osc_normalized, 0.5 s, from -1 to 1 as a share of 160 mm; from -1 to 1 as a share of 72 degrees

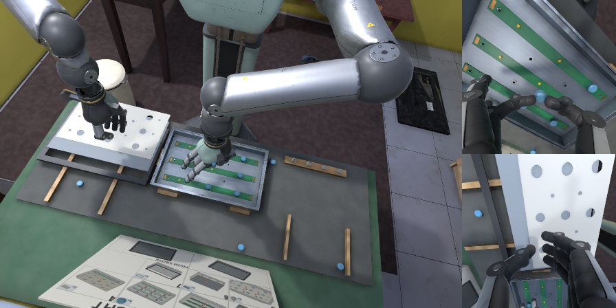R 450 -243 947, 1 0 -100, -100 0 -1, 10, tips 0 -15 145, 23 13 146, 0 13 146, -23 13 146. L 458 63 901, 0 1 -100, -55 83 0, 11, tips 0 17 129, 23 -82 143, 0 -12 131, -23 -86 142. Base. Camera 792 114 1608, -48 -1 -88, -21 97 11

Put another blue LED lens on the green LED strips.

[0.000, 0.000, 0.000, 0.000, 0.000, 0.000, 0.84, 0.000, 0.000, 0.000, 0.000, 0.000, 0.000, 0.000, 0.000, 0.000, 0.000, 0.000, 0.000, -0.008, -0.010, -0.109, 0.000, 0.000, 0.000, 1.00, 0.000, 0.000, 0.000, 0.000, 0.000, 0.000, 0.000, 0.000, 0.000, 0.000, 0.000, 0.000, 0.000, 0.000, 0.000]
